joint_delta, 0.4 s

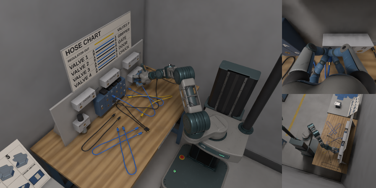R joints 34 100 49 83 -34 1 109, -81 -663 114, -1 -83 -56, -70 41 -59, 14, tips 0 -11 151, 6 0 149, 0 22 157, -11 0 151. Torso joints 577. Base. Camera 967 29 1146, -62 -38 -69, -53 85 1

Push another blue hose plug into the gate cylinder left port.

R501499503498499493498486t500512493i484500489m500465477r524500485 B500500500
